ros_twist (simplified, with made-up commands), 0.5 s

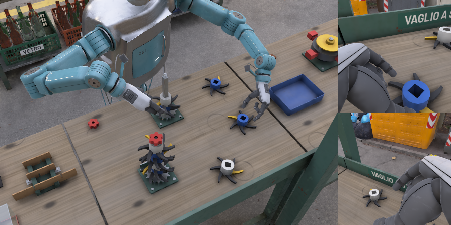R 515 -323 334, 11 63 -76, 98 -18 0, 38, tips 15 10 125, 15 83 125, 6 43 74. L 672 84 53, -19 -59 -79, -95 30 0, 42, tips 15 -7 124, 15 -86 126, 6 -43 74. Base. Camera 1091 -883 1274, -43 47 -77, 74 67 0

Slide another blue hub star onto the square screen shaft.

right_twist: {linear: {x: 0.000, y: 0.000, z: 0.000}, angular: {x: 0.00, y: 0.00, z: 0.00}}
right_gripper: {position: 0.038}
right_thumb: {thumb_x: 0.000, thumb_y: 0.000, thumb_z: 0.000}
right_index: {index_x: 0.000, index_y: 0.000, index_z: 0.000}
right_middle: {middle_x: 0.000, middle_y: 0.000, middle_z: 0.000}
left_twist: {linear: {x: -0.016, y: -0.049, z: -0.043}, angular: {x: 0.00, y: 0.00, z: 0.00}}
left_gripper: {position: 0.032}
left_thumb: {thumb_x: 0.000, thumb_y: -0.011, thumb_z: 0.000}
left_index: {index_x: 0.000, index_y: 0.014, index_z: 0.000}
left_middle: {middle_x: 0.000, middle_y: 0.000, middle_z: 0.000}
cmd_vel: {linear: {x: 0.000, y: 0.000}, angular: {z: 0.000}}
